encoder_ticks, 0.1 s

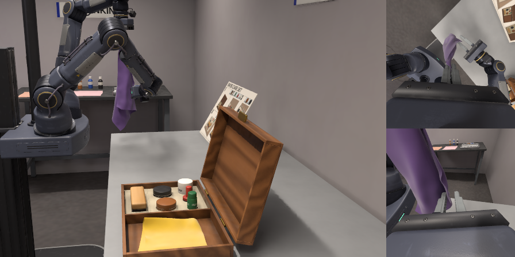R joints 2 46 20 104 50 50 -128, 402 90 1067, -23 91 -35, 97 25 0, 19. L joints -14 10 32 83 -20 102 92, 336 85 1293, 0 0 -100, 72 -69 0, 2. Torso joints 583. Base. Camera 323 -1783 1366, 17 96 -24, 98 -18 1
2075,2568,2274,3229,2617,2620,589,19,1886,2167,2418,2997,1825,3213,3090,2,583,0,0,2048

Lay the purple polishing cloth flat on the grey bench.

2072,2571,2276,3228,2620,2614,590,19,1886,2167,2418,2997,1825,3214,3091,0,583,0,0,2048
